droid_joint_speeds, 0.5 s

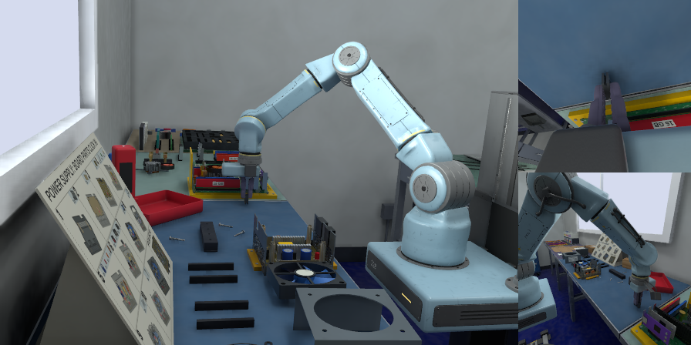R joints 67 45 39 99 -51 57 -113, 459 -347 35, 0 0 -100, 100 -7 0, 8. Torso joints 457. Base. Camera 693 1067 411, -18 -96 -21, -98 17 6

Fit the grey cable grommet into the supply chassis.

[-0.12, -0.28, 0.12, 0.25, 0.14, 0.02, 0.19, 1.00, 0.000, 0.000, 0.000, 0.000]
